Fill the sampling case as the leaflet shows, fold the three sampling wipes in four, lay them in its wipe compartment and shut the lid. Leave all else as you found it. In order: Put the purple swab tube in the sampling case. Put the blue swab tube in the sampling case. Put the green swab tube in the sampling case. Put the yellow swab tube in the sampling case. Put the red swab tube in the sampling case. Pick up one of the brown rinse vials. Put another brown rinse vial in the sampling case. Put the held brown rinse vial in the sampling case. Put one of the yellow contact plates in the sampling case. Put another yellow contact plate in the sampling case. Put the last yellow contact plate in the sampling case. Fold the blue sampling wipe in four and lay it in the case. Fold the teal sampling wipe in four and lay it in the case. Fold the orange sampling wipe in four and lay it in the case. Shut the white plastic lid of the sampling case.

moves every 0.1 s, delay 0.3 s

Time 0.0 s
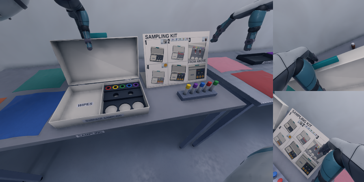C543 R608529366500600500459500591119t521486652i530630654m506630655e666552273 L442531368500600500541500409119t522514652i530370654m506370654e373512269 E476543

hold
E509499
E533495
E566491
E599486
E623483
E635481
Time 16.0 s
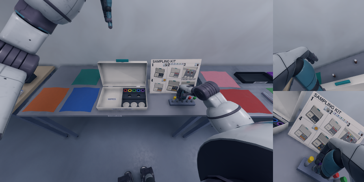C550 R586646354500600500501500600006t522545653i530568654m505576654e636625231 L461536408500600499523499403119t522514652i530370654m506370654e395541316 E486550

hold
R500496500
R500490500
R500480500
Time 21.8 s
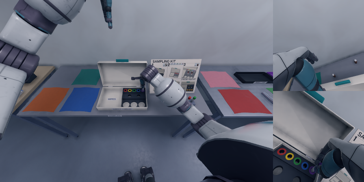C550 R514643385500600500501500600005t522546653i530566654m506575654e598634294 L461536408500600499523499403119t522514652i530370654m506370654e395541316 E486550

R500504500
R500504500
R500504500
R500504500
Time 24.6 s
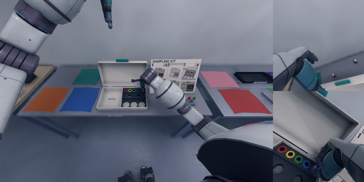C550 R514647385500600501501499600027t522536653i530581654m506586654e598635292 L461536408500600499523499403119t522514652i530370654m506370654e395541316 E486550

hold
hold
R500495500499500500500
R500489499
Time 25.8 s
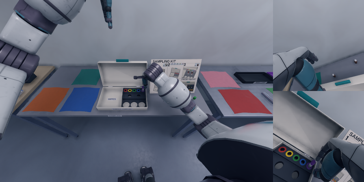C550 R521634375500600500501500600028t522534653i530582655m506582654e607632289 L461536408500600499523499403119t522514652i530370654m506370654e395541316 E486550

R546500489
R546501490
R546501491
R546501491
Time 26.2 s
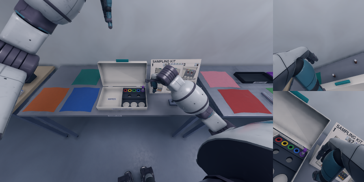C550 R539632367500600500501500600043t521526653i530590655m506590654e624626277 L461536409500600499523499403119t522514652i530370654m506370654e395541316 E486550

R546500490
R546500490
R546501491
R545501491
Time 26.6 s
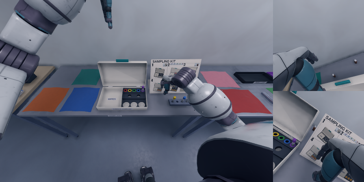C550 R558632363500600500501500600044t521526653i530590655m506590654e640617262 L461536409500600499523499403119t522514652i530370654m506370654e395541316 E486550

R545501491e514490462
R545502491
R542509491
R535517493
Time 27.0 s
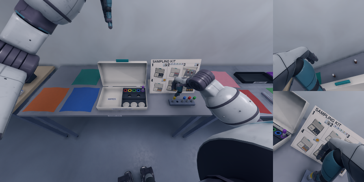C550 R578632359499600500501500600044t521526653i530590655m506590654e649610244 L461536409500600499523499403119t522514652i530370654m506370654e395541316 E486550

R521526496
R508529498
R501524500
R499515500
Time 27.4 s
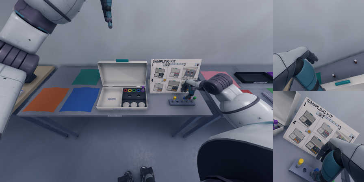C550 R595637355499600500501500600044t521526653i530590655m506590654e649610230 L461536408500600499523499403119t522514652i530370654m506370654e395541316 E486550

R499506500500500500500
hold
hold
hold
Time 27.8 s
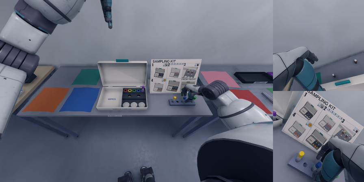C550 R596646354500600499501501600044t521526653i530590655m506590654e648612227 L461536408500600499523499403119t522514652i530370654m506370654e395541316 E486550

R501501501t500503500i500498500m500498500
R502501502501500500500t500506500i500494500m500495500
hold
Rt500505500i500494500m500495500
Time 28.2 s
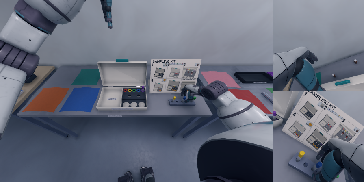C550 R596646354500600499501501600043t521526653i530590655m506590654e648612228 L461536408500600499523499403119t522514652i530370654m506370654e395541316 E486550

Rt500504500i500494500m500495500
Rt500504500i500494500m500495500
Rt500504500i500494500m500495500
Rt500504500i500494500m500495500
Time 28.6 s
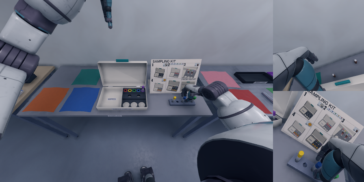C550 R596646355500600500501500600030t522533653i530582655m506584654e647613227 L461536408500600499523499403119t522514652i530370654m506370654e395541316 E486550

Rt500504500i500494500m500495500
Rt500504500i500494500m500495500
Rt499504500i500494500m500495500
Rt499505500i500494500m500495500
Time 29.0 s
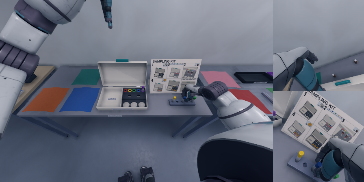C550 R596646355500600500501500600019t522537653i530575655m506577655e647613227 L461536408500600499523499403119t522514652i530370654m506370654e395541316 E486550

Rt500499500i500499499m500495500
Rt500499500m500495500
Rt501503499i499496499m500500499
Rt501511498i499492499m500500499
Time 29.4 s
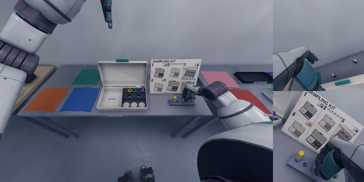C550 R596646355500600500501500600011t521539654i530570656m506572655e647613227 L461536408500600499523499403119t522514652i530370654m506370654e395541316 E486550

Rt501516496i499489497m500499498
Rm500497499
hold
Rm500496499
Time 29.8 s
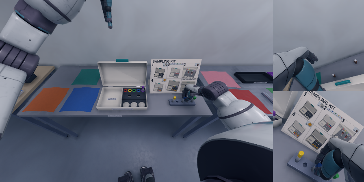C550 R596646355500600500501500600010t521540653i530569655m506571654e647613227 L461536408500600499523499403119t522514652i530370654m506370654e395541316 E486550

R500499500
R500495500
R500489500
R500479500
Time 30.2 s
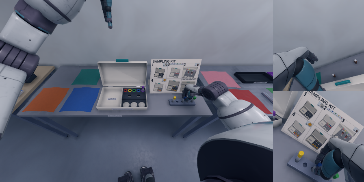C550 R596646355500600500501500600009t520541653i530569655m506571654e647613227 L461536408500600499523499403119t522514652i530370654m506370654e395541316 E486550

R500469500
R498460500t502514496i500489496
R495457501499500499500t502515496
R483462504t502517495i499487496m501495498
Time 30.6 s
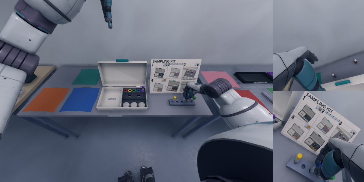C550 R596637355500600501501499600009t520541653i530569655m505571654e649610230 L461536408500600499523499403119t522514652i530370654m506370654e395541316 E486550

R471471506t503518495
R461484508e507484540
R455495509i499487495
R453500509
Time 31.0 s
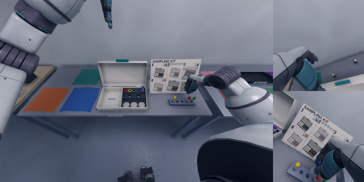C550 R589621356500600500501500600008t520541653i530568655m506571655e653604242 L461536408500600499523499403119t522514652i530370654m506370654e395541316 E486550

R453501508e495492545
R456501508e493491543
R459501508e484505538
R457501508
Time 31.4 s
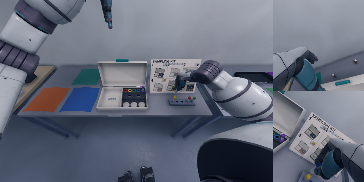C550 R569621360501600499501501600008t520541653i529568655m506571655e653599262 L461536408500600499523499403119t522514652i530370654m506370654e395541316 E486550

R454501508500499501500
R453500509
R453501509
R453501508
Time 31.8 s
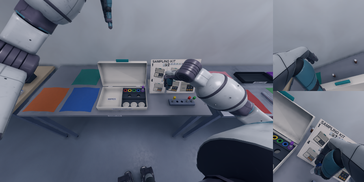C550 R550621364501600499501501600008t520541653i529568655m506571655e641606279 L461536409500600499523499403119t522514652i530370654m506370654e395541316 E486550

R454501508
R453501508
R453501508501500500500
R454503511
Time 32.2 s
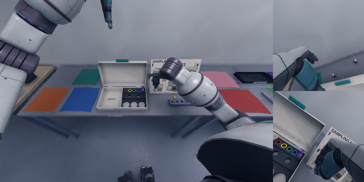C550 R530622368500600499501501600008t520541653i529568655m506571655e622617294 L461536409500600499523499403119t522514652i530370654m506370654e395541316 E486550

R457506514
R466513521e470505516
R479522528e483503509
R491528527
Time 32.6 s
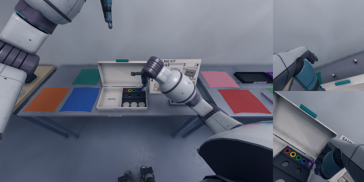C550 R510623373501600500501500600008t520541653i529568655m506571655e602623305 L461536409500600499523499403119t522514652i530370654m506370654e395541316 E486550

R497530520
R500524511
R501516504
R501509500
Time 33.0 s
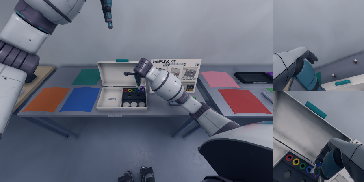C550 R504634383501600499501501600008t520541653i529568655m506571655e597625307 L461536408500600499523499403119t522514652i530370654m506370654e395541316 E486550

hold
R501501500
hold
hold
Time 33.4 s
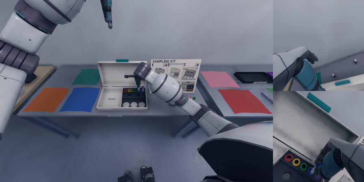C550 R504639385500600500501500600008t520541653i529568655m506571655e597626305 L461536408500600499523499403119t522514652i530370654m506370654e395541316 E486550

hold
hold
R500501500501500501500
R500502500502500501500
R500503500503500501500
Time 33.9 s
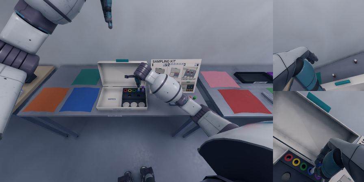C550 R504639385500600500501500600008t520541653i529568655m506571655e597626305 L461536408500600499523499403119t522514652i530370654m506370654e395541316 E486550

R499502501503500501500
Rt504517495i500486494m500495498
hold
R500500500
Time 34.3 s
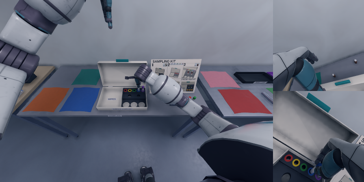C550 R504640385499600504501496600008t520541653i529568655m506571655e598627303 L461536408500600499523499403119t522514652i530370654m506370654e395541316 E486550

hold
hold
R500500500
R500502500
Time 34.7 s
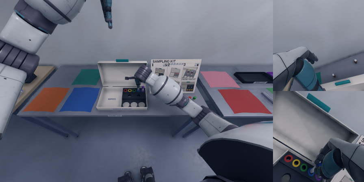C550 R504640385499600504501496600007t520541653i531567655m506571655e599627303 L461536408500600499523499403119t522514652i530370654m506370654e395541316 E486550

R500503500
R500504500
R500504500
R500505500
R500505500
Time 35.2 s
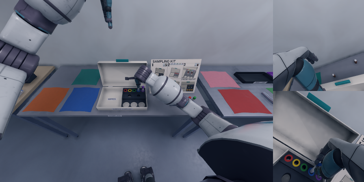C550 R504641385499600504501496600007t520541653i531566655m506571655e599627303 L461536408500600499523499403119t522514652i530370654m506370654e395541316 E486550

R500505500
R500504500501500500500
R500504500
R500504500
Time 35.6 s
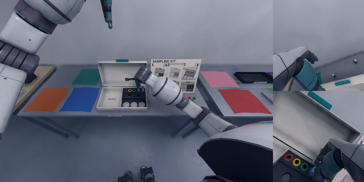C550 R504643385499600504501496600007t520541653i531566655m506571655e599628302 L461536408500600499523499403119t522514652i530370654m506370654e395541316 E486550

R500504500
R499505500
R499505500
R500504500
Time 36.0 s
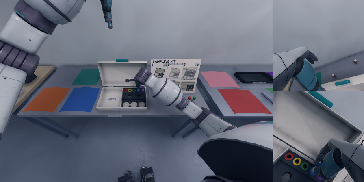C550 R504645385499600505501495600007t520541653i531566655m506571655e599628301 L461536408500600499523499403119t522514652i530370654m506370654e395541316 E486550

R500504500t505517495
R500504500
R500504500
R500504500
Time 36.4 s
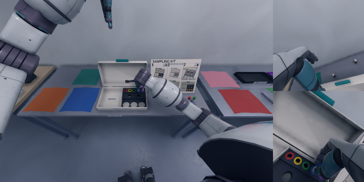C550 R504647385499600505501495600007t520541653i531566655m506571655e599629300 L461536408500600499523499403119t522514652i530370654m506370654e395541316 E486550

R500500500
hold
hold
hold
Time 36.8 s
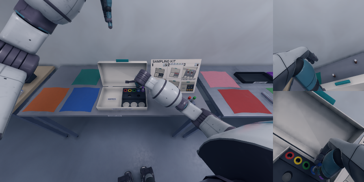C550 R504647385499600505501495600007t521541653i531567655m506571654e599629300 L461536408500600499523499403119t522514652i530370654m506370654e395541317 E486550

hold
hold
Rt503513496i499490496m500497498
Rt501504499i499497499m500499500
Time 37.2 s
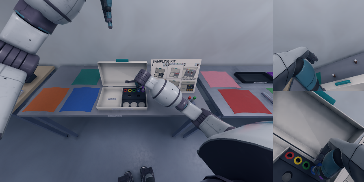C550 R504647385499600505501495600007t521541653i531567655m506571655e599629300 L461536408500600499523499403119t522514652i530370654m506370654e395541316 E486550

Rt500499500i500501500m500501500
hold
Rt500499500m500501500
Ri500501500m500501500
Rt500497500i500503500m500503500
Rt501494500i500510500m500507500
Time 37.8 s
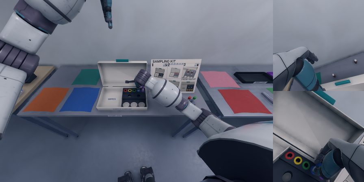C550 R504647385499600505501495600010t521540654i531568655m505572655e599629300 L461536408500600499523499403119t522514652i530370654m506370654e395541316 E486550

Rt501492499i500516499m501511499
Rt501496500i499511500m501507500
Rt500499500i499505500m500503500
Rt500502500i499499500m500499500
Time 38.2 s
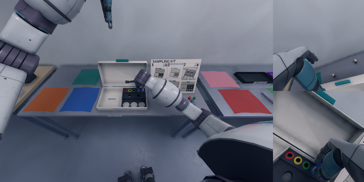C550 R504647385499600505501495600019t521536654i531574655m505577655e599629300 L461536408500600499523499403119t522514652i530370654m506370654e395541316 E486550

hold
Ri500499500
hold
hold
R500495500
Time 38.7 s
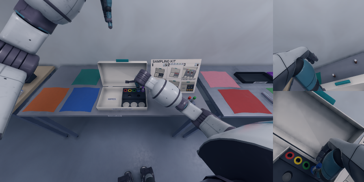C550 R504647385499600505501495600027t521534653i530581655m506581654e599629300 L461536408500600499523499403119t522514652i530370654m506370654e395541316 E486550

R500489499
R501480499
R503473496
R512475485498499500500
R522483474497499500500t500498500i500502500m500502500
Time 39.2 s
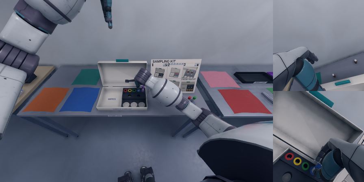C550 R504643385499600505501495600027t521534653i530581655m506581654e599628301 L461536408500600499523499403119t522514652i530370654m506370654e395541316 E486550

R530489469497500499500t500494500i500506500m500506500e531492486
R535491471497500499500t500491500i500509500m500509500
R540494477t500493500
R543498484498500499500
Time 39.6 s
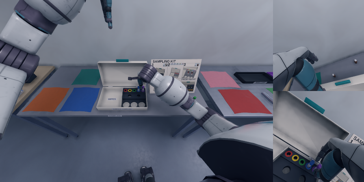C550 R512634375499600503500497600030t521533653i530583655m506583654e607625298 L461536408500600499523499403119t522514652i530370654m506370654e395541316 E486550

R545500490
R546501493
R547501494499500500500
R547500494
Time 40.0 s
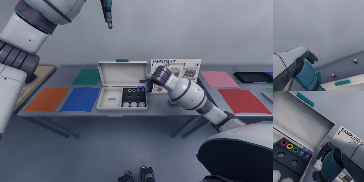C550 R530632368500600501500499600044t521526653i530590655m506590654e625619288 L461536408500600499523499403119t522514652i530370654m506370654e395541316 E486550

R547500494e543464470
R546501494e542460470
R543501494
R540501494499501500500
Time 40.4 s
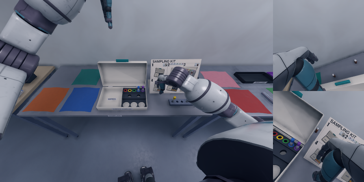C550 R551632365500600500500500600044t521526653i530590655m506590654e644606275 L461536408500600499523499403119t522514652i530370654m506370654e395541316 E486550

R538500495e522476469
R537500496500500500500e508502463
R538501495e499520458
R542501494e500515458
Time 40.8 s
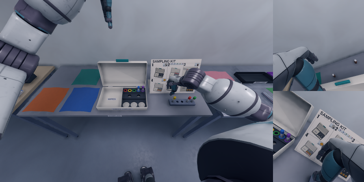C550 R569632362500600500500500600044t521526653i530590655m506590654e657591261 L461536408500600499523499403119t522514652i530370654m506370654e395541316 E486550

R546501494
R547501494
R546501494
R546501494
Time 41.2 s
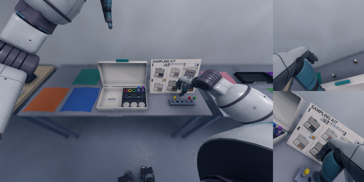C550 R587632360499600500500500600044t521526653i530590655m506590654e658596243 L461536408500600499523499403119t522514652i530370654m506370654e395541316 E486550

R545502495
R541510495
R534519495
R520527497
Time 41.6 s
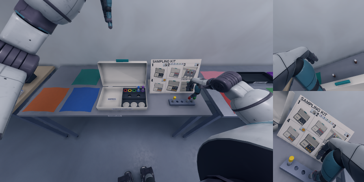C550 R607633357499600500500500600044t521526653i530590655m506590654e657597228 L461536408500600499523499403119t522514652i530370654m506370654e395541316 E486550

R507528500
R500522501
R499514500
hold
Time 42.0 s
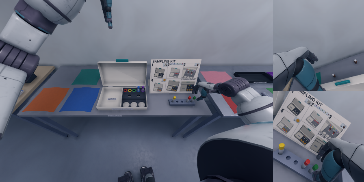C550 R617643355499600500500500600044t521526653i530590655m506591654e655600222 L461536408500600499523499403119t522514652i530370654m506370654e395541316 E486550

hold
hold
hold
Rt500503500i500498500m500498500
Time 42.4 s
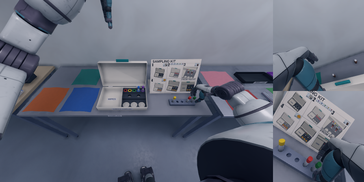C550 R617647355500600500500500600044t521526653i530590655m506591654e654601221 L461536408500600499523499403119t522514652i530370654m506370654e395541316 E486550

R500500499t500506500i500495500m500495500
hold
Rt500504500i500495500m500495500
Rt500503500i500495500m500495500
Rt500503500i500495500
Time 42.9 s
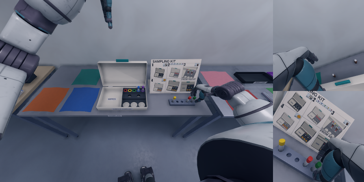C550 R617647355500600500500500600036t521530653i530586655m506587654e654602220 L461536408500600499523499403119t522514652i530370654m506370654e395541316 E486550

Rt500503500i500495500m500495500
Rt500504500i500495500m500495500
Ri500495500m500495500
Rt500504500i500495500m500495500
